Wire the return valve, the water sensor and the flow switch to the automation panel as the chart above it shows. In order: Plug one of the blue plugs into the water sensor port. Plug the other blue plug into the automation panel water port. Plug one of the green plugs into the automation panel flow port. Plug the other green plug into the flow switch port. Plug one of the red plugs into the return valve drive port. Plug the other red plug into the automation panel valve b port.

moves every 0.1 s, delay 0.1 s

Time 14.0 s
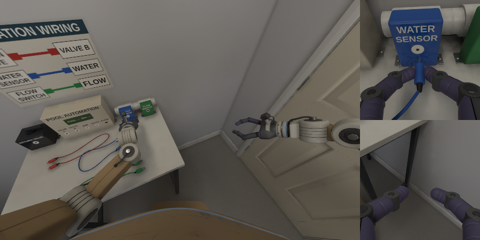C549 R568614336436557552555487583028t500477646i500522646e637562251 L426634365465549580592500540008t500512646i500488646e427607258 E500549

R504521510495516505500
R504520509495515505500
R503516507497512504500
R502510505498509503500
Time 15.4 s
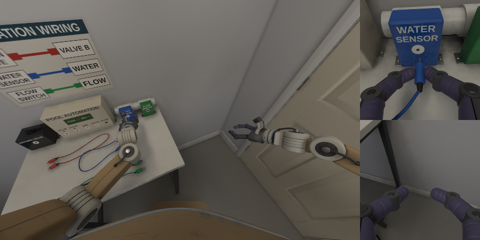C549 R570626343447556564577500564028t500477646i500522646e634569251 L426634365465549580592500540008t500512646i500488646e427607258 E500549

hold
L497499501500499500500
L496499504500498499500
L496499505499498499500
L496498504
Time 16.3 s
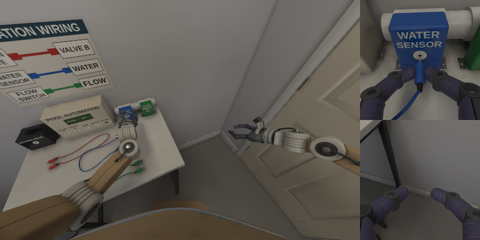C549 R570626343447556564577500564028t500477646i500522646e634569251 L424635368463550578591500542008t500512646i500488646e428606261 E500549

L497498502
L497499503
L496499506
L495499508
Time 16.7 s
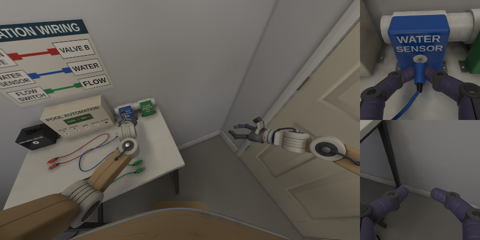C549 R570626343447556564577500564028t500477646i500522646e634569251 L423635370463550578591500542008t500512646i500488646e428606262 E500549

L495499508t500485493i500522489
L495499507t500483492i500526487
L495499507t500481490i500529484
L495499507t500479489i500532482
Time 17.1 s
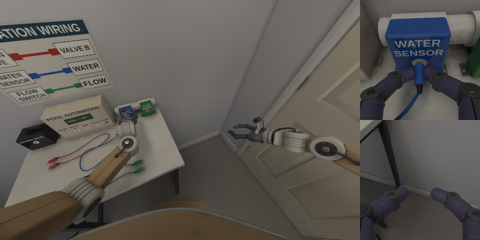C549 R570626343447556564577500564028t500477646i500522646e634570252 L422635372463550578591500542007t500511645i500488646e428605265 E500549

L494499507t500477488i500535479
L496499504t500476486i500537477
L497498500t500476487
L499498497
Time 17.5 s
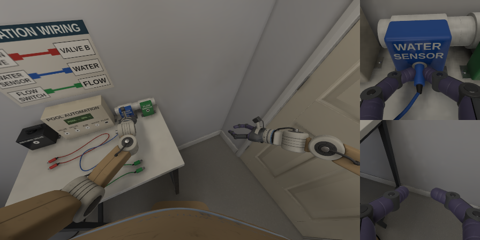C549 R570626343447556564577500564028t500477646i500522646e633570252 L422635373463550578591500542006t500511645i500488646e428605265 E500549

L500498496
L500498495
Lt500481490i500530483
Lt500480490
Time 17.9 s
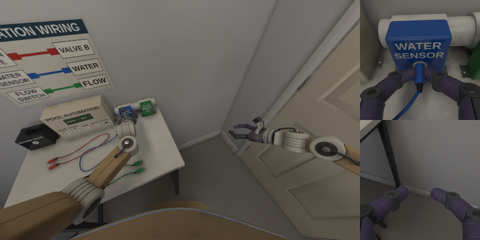C549 R570626343447556564577500564028t500477646i500522646e634569251 L422635371463550578591500542007t500512645i500488646e428605263 E500549

Lt500477488i500533480
Lt500475486i500536477
Lt500481490i500529484
L499499498t500493497i500510496e498498503
L499499499501500500500t500501500i500499500e498497504
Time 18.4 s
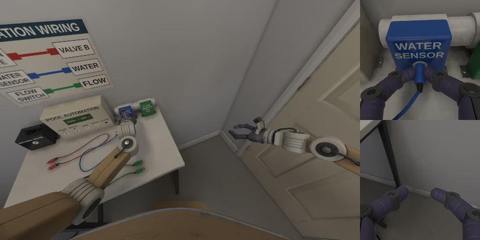C549 R570626342447556564577500564028t500477646i500522646e634569251 L422635372463550579591500542007t500512646i500488646e427605263 E500549

Lt500503500i500497500e500498503
L499497498t500505500i500495500
L501490494t500506500i500494500
L505483488500501500500i500496500
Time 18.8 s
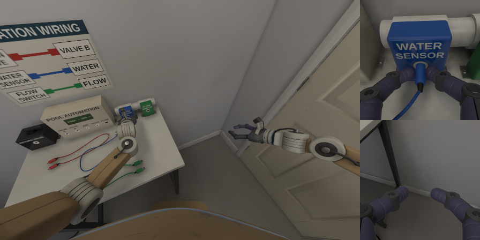C549 R570626343447556564577500564028t500477646i500522646e634569251 L422634371463549579591500542015t500516646i500484646e427605264 E500549

L509480481500505500500t500502500
L512481476500510500500
L511487478500515500500
L509493483501518500500t500499500i500501500e469505474
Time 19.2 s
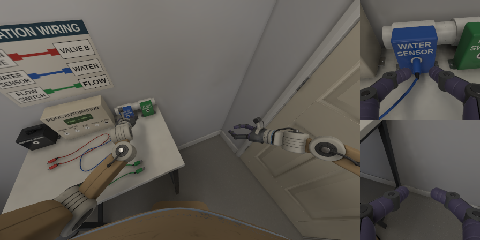C549 R570626343447556564577500564028t500477646i500522646e634569251 L428626363475549583596500529022t500520646i500481646e420608255 E500549

L507496486501519500500t500496499i500506498e467502473
L507497486501519500500t500499500i500501500e470498475
L508498486501520500500
R499499499 L509500486500520500500
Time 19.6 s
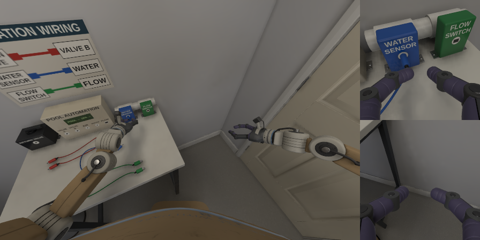C549 R570626343447556564577500564028t500477646i500522646e634569251 L432625357498548588600501502018t500518646i500484646e408607244 E500549

L509500486500520499500
L509501486500521499500
L509501486500521499500
L508502487500520499500
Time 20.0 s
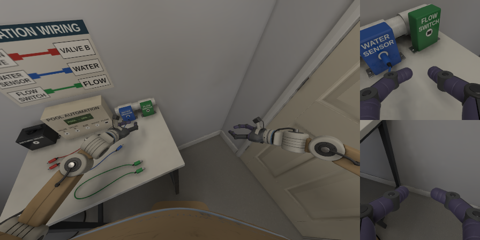C549 R570626343447556564577500564028t500477646i500522646e634570252 L437625352523548585596501473019t500518646i500483646e397603240 E500549

L508502487500520499500
L508501487500520499500e475483508
L509501487499520499500
L509502487499520500500
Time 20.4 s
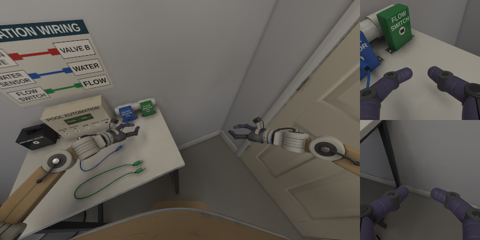C549 R570626343447556564577500564028t500477646i500522646e634570252 L442626347546547575585501448019t500518646i500483646e387597242 E500549

L509501488500521500500
L508501488500520499500
L508501489500519499500
L508500490500518499500
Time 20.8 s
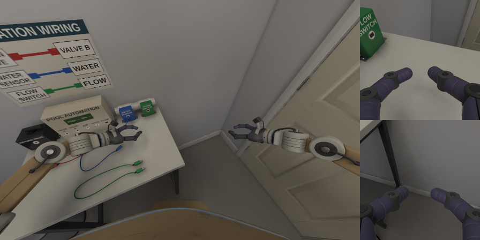C549 R570626343447556564577500564028t500477646i500522646e634570251 L446627342563547561569501428019t500518646i500483646e383593246 E500549

L507500491500515500500
L505499493499510500500
L503499495499506500500
hold
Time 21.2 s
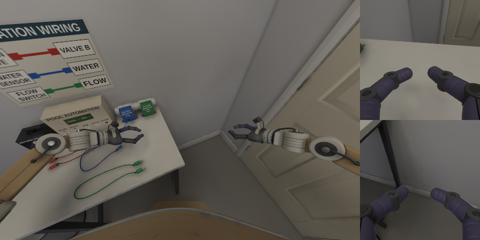C549 R570626343447556564577500564028t500477646i500522646e634570251 L449627339574547548555500416019t500518646i500483646e382590252 E500549

hold
hold
B501499503
B502498514
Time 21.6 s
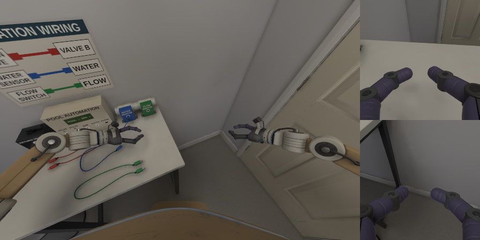C549 R570626343447556564577500564028t500477646i500522646e634569251 L449627338574547547553500415019t500518646i500483646e382590253 E500549

B504497530
B507495546
L499499500 B509494557
B511493565
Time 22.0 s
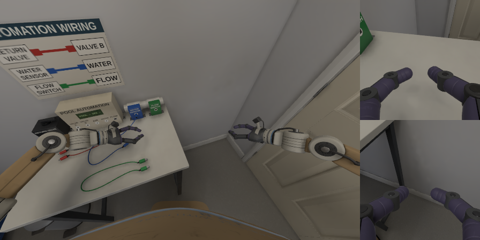C549 R570626343447556564577500564028t500477646i500522646e634570248 L449627339574547547553500415019t500518646i500483646e382590255 E500549

B511493569
B511493571
B510493566
B509494557
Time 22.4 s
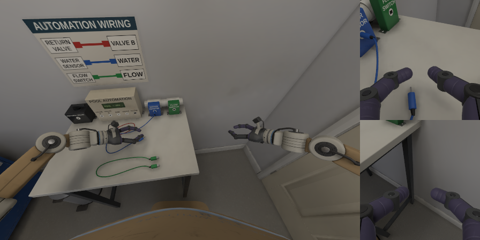C549 R570626343447556564577500564028t500477646i500522646e634570247 L449627339574547547553500415019t500518646i500483646e382590255 E500549

B507496544
B505497529
B502498514
hold
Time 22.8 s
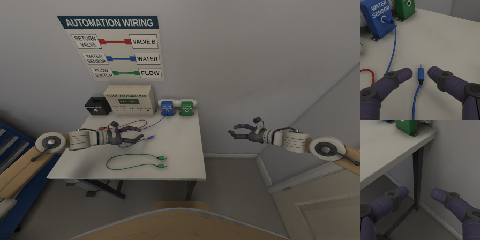C549 R570626343447556564577500564028t500477646i500522646e634569250 L449627338574547547553500415019t500518646i500483646e382590253 E500549

hold
hold
hold
L503505501
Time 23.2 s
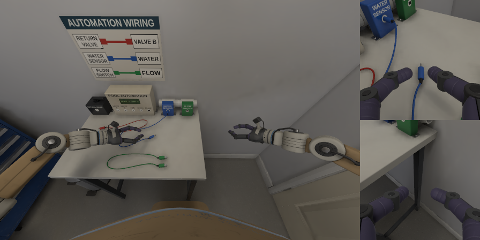C549 R570626343447556564577500564028t500477646i500522646e634570251 L449627339574547547553500415019t500518646i500483646e382590253 E500549

L506511503
L508516505500501500500
L510520506
L512521506
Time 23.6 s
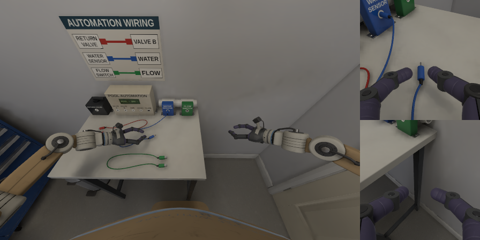C549 R570626343447556564577500564028t500477646i500522646e634570251 L452633341575547546553500415019t500518646i500483646e385591255 E500549

L513521507500501500500
L511519506
L510517505
L507513503
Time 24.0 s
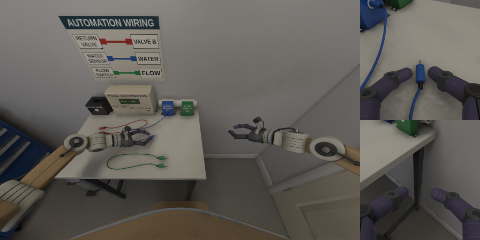C549 R570626343447556564577500564028t500477646i500522646e634569251 L457643344576547545551500414019t500518646i500483646e391594259 E500549

L504508502t500496500i500504500
L501505500
Lt500496500i500504500
Lt500495500i500505500
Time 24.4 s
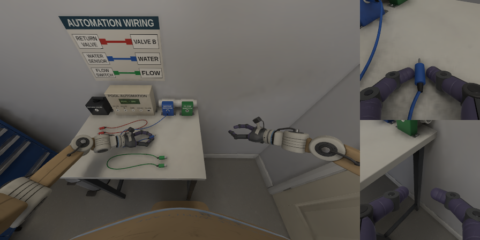C549 R570626343447556564577500564028t500477646i500522646e634569252 L459646345576547546551500414014t500516646i500485646e394595262 E500549

Lt500495500
Lt500497500i500499500
Lt500490496i500514494
L499500500t500481490i500528485
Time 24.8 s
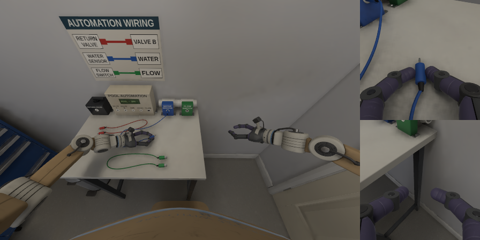C549 R570626343447556564577500564028t500477646i500522646e634570252 L459646345576547545551500414011t500514647i500486647e394595262 E500549

L500491500t500474485i500537477
L502479501500498501500i500535478
L503470502500493500500t500477488i500533480
L501468503500487500500t500484492i500525487
